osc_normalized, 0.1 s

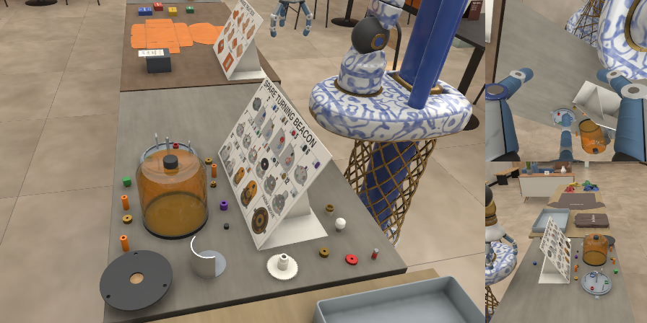R 278 -147 345, -1 -1 -100, 4 100 -1, 108, tips 0 -64 147, 53 31 147, -53 31 147. Base. Camera 713 1020 722, -20 -77 -60, -97 23 4

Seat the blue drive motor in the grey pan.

[0.042, 0.143, -0.013, -0.003, 0.003, -0.008, -0.27, 0.000, 0.016, 0.001, -0.017, -0.011, 0.001, 0.017, -0.011, 0.001, 0.000, 0.000, 0.000]
